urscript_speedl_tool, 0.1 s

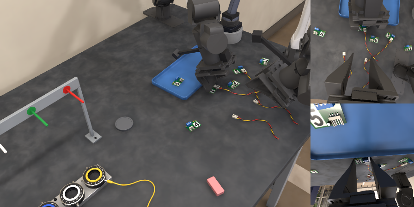R 140 639 739, 36 91 -20, 50 0 87, 39. L 243 551 654, -39 83 40, 71 -1 71, 45. Camera 652, -3 69 72, 100 5 0

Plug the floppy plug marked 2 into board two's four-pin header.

speedl(in_tool([0.000, 0.000, 0.000, 0.00, 0.00, 0.00]), a=5) # right
rq_move(72) # right
speedl(in_tool([-0.022, 0.017, -0.099, 0.00, 0.00, 0.00]), a=5) # left
rq_move(103) # left
